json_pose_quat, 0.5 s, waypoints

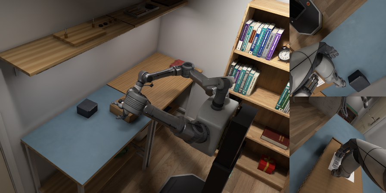R 674 -64 873, -1 -2 -100, 8 100 -2, 51, tips 13 18 134, 25 84 136, 7 87 136, -11 84 131. L 647 208 991, 87 -2 -50, 50 -1 87, 91, tips 10 3 134, 25 -104 135, 7 -104 135, -12 -105 132. Base. Camera -189 1282 2161, 40 -69 -60, -82 -56 10
{"right": {"position": [0.674, -0.064, 0.873], "rotation": [0.003, -0.042, -0.999, 0.008], "gripper": 0.051, "thumb": [0.013, 0.018, 0.134], "index": [0.025, 0.084, 0.136], "middle": [0.007, 0.087, 0.136], "ring": [-0.011, 0.084, 0.131]}, "left": {"position": [0.647, 0.208, 0.991], "rotation": [0.358, 0.620, 0.604, 0.350], "gripper": 0.091, "thumb": [0.010, 0.003, 0.134], "index": [0.025, -0.104, 0.135], "middle": [0.007, -0.104, 0.135], "ring": [-0.012, -0.105, 0.132]}, "base": [0.000, 0.000, 0.000]}

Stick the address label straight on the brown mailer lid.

{"right": {"position": [0.674, -0.056, 0.856], "rotation": [0.002, -0.042, -0.999, -0.001], "gripper": 0.050, "middle": [0.006, 0.083, 0.135]}, "left": {"rotation": [0.358, 0.621, 0.604, 0.350], "gripper": 0.090, "thumb": [0.010, 0.002, 0.134], "ring": [-0.011, -0.104, 0.132]}}
